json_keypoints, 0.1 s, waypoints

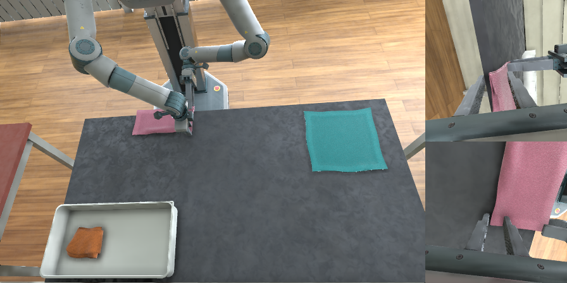R 570 126 16, -14 0 -99, -99 0 14, 31. L 449 128 8, 93 0 -36, 36 0 93, 50. Base. Camera 1167 357 1056, -45 -11 -89, 0 99 -12
{"right": {"points": [586.1, 126.1, 134.5, 594.8, 125.5, 12.1, 544.3, 125.6, 19.2]}, "left": {"points": [337.5, 127.7, 51.7, 462.0, 127.8, 40.6, 436.7, 128.0, -24.2]}, "base": [0.0, 0.0, 0.000]}

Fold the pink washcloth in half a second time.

{"right": {"points": [585.3, 126.0, 132.4, 594.2, 125.9, 10.1, 544.5, 125.4, 16.8]}, "left": {"points": [337.4, 127.4, 51.3, 461.1, 127.4, 38.2, 437.3, 127.7, -22.8]}, "base": [0.6, -0.2, 0.000]}
